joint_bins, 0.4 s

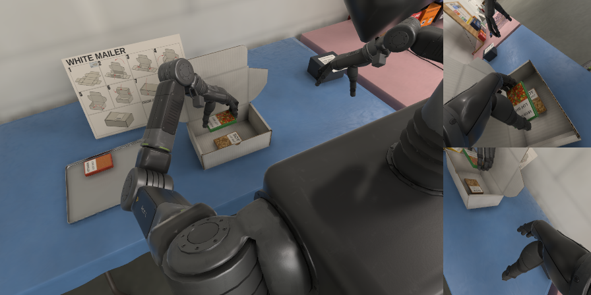R joints 22 81 -20 114 84 -56 -4, 422 -361 931, 0 1 -100, 86 50 0, 96, tips 15 -10 124, 21 105 125, 4 104 126, -12 105 121, -28 103 103. L joints 55 15 -39 82 71 -90 -44, 497 26 899, -1 1 -100, -1 100 1, 90, tips 14 6 125, 21 -98 126, 4 -99 125, -12 -99 122, -27 -94 107. Torso joints 285. Base. Camera -39 228 1454, 59 -22 -77, -41 -91 -6

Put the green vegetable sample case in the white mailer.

128 128 128 128 127 127 129 255 128 128 128 128 128 128 128 128 128 128 128 128 128 128 128 130 121 125 123 125 131 129 199 129 128 128 128 128 128 128 128 128 128 128 128 128 128 128 128 128 128 128
